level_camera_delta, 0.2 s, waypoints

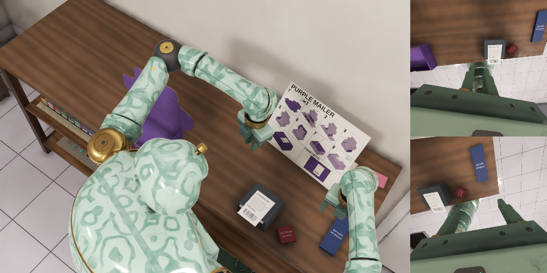R 410 1218 538, 0 100 -1, 79 0 -61, 84. L 163 1153 749, 0 100 0, 56 0 -83, 19. Base. Camera 1493, 2 83 56, 100 -2 0

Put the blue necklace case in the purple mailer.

R501520500 L500519500 B500500500
